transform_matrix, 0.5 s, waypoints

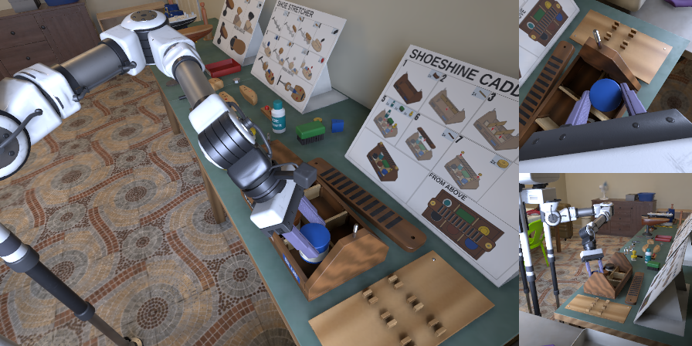R 600 -331 95, 32 -49 -81, -84 -54 0, 53. Base. Camera 369 -539 514, 41 63 -66, 79 -61 -9
matrix: 0.440 -0.839 0.321 0.600 -0.678 -0.544 -0.494 -0.331 0.589 0.000 -0.808 0.095; gripper: 0.053
base: 0.000 0.000 0.000

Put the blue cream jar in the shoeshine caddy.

matrix: 0.440 -0.839 0.321 0.600 -0.678 -0.544 -0.495 -0.331 0.590 0.000 -0.808 0.058; gripper: 0.043
